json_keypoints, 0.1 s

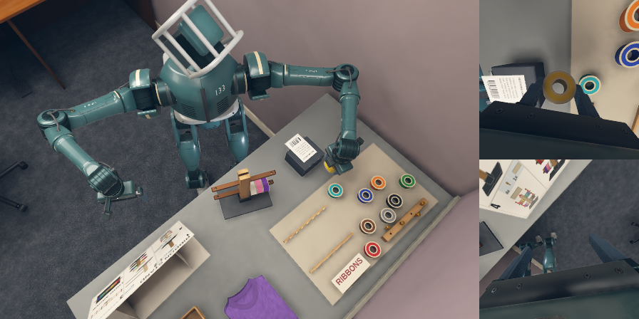R 433 -319 222, 0 0 -100, 0 -100 0, 110. L 397 448 117, -15 6 -99, 96 23 -13, 58. Base. Camera 821 12 1274, -41 7 -91, 19 98 -1
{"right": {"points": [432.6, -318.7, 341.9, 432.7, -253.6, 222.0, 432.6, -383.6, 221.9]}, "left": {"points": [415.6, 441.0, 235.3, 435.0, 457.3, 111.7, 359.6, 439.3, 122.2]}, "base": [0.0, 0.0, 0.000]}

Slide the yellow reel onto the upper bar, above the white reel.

{"right": {"points": [432.4, -318.7, 341.9, 432.6, -253.6, 222.0, 432.5, -383.6, 221.9]}, "left": {"points": [416.8, 425.4, 247.2, 432.7, 420.6, 123.3, 365.1, 405.6, 135.1]}, "base": [0.1, -0.1, 0.000]}
